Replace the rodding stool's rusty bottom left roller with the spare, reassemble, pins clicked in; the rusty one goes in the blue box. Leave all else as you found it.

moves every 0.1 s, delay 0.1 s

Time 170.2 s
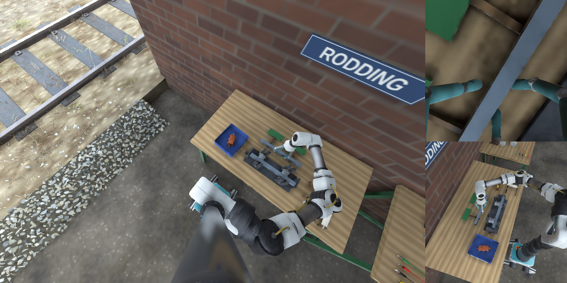C569 R636773330500600500439500421049t500469700i526516700m473516700e634683242

Rt500519500
Rt500520500
Rt500520499
Rt500523495
Rt500523494i500497499m501497499
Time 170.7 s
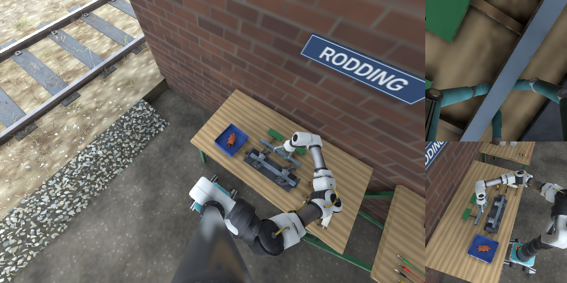C569 R636773330500600500439500421041t500485701i527519700m473519700e634683242

Rt500520495i500494499m501494499
Rt500516496i499490499m502490499
hold
hold
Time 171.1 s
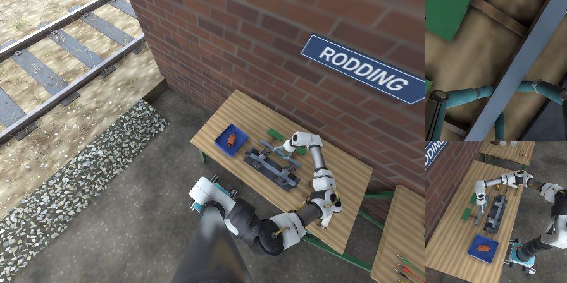C569 R636773330500600500439500421041t500489702i527522700m473522700e634683242

hold
R499487500
R498474500
R496455496
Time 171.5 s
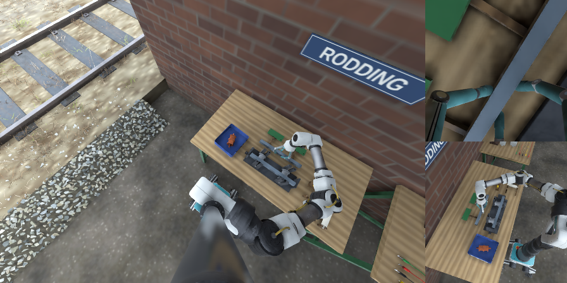C569 R636771330500600500439500421040t500488702i527521700m473521700e634682242

R491441491
R485433483
R480433476
R476436471
